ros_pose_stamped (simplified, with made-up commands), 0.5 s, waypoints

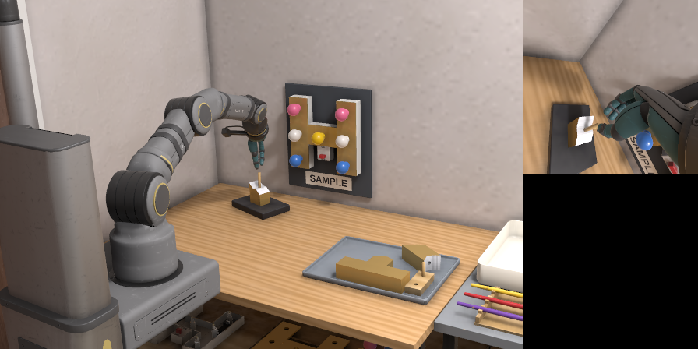R 692 174 139, 3 1 -100, 89 46 4, 18, tips 13 24 104, 18 55 105, 3 55 106. Base. Camera -860 -980 759, 76 56 -32, 58 -81 -5
pose: {position: {x: 0.6921, y: 0.1742, z: 0.1387}, orientation: {x: 0.518, y: 0.855, z: 0.014, w: 0.012}}
gripper: {position: 0.0182}
thumb: {thumb_x: 0.0127, thumb_y: 0.0239, thumb_z: 0.1042}
index: {index_x: 0.0178, index_y: 0.0546, index_z: 0.1053}
middle: {middle_x: 0.0029, middle_y: 0.0548, middle_z: 0.1057}
base: {forward: 0.0000, left: 0.0000, turn_left: 0.000}

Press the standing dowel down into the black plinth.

gripper: {position: 0.0345}
thumb: {thumb_x: 0.0550, thumb_y: 0.0745, thumb_z: 0.0728}
index: {index_x: 0.0219, index_y: 0.1159, index_z: 0.0864}
middle: {middle_x: 0.0033, middle_y: 0.1211, middle_z: 0.0927}
base: {forward: 0.0001, left: 0.0000, turn_left: 0.000}
